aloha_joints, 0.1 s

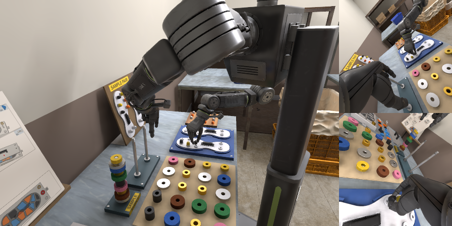R joints 4 17 -58 107 22 -59 -17, 270 72 54, 0 0 -100, 26 96 0, 5, tips 13 27 103, 13 51 104, 6 38 53, -9 36 47, -18 35 43. L joints 72 113 -105 133 108 -36 -59, 263 342 238, 0 0 -100, -54 84 0, 38, tips 13 -5 104, 12 -73 105, 5 -36 63, -9 -33 55, -18 -33 50. Torso joints 875. Base. Camera -195 779 572, 61 -69 -40, -76 -65 -3
[1.263, 1.980, -1.837, 2.324, 1.885, -0.630, -1.023, 0.47, 0.013, -0.005, 0.104, 0.012, -0.073, 0.105, 0.005, -0.036, 0.063, -0.009, -0.033, 0.055, -0.018, -0.033, 0.050, 0.064, 0.295, -1.017, 1.875, 0.386, -1.032, -0.297, 0.07, 0.013, 0.027, 0.103, 0.013, 0.051, 0.104, 0.006, 0.038, 0.053, -0.009, 0.036, 0.047, -0.018, 0.035, 0.043, 0.875, 0.000, 0.000, 0.000]

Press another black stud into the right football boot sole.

[1.264, 1.980, -1.837, 2.323, 1.886, -0.630, -1.025, 0.46, 0.012, -0.004, 0.104, 0.012, -0.074, 0.105, 0.005, -0.036, 0.063, -0.009, -0.033, 0.055, -0.018, -0.033, 0.050, 0.063, 0.296, -1.017, 1.874, 0.387, -1.029, -0.298, 0.00, 0.015, 0.037, 0.100, 0.014, 0.042, 0.101, 0.006, 0.038, 0.053, -0.009, 0.036, 0.047, -0.018, 0.035, 0.043, 0.875, 0.000, 0.000, 0.000]
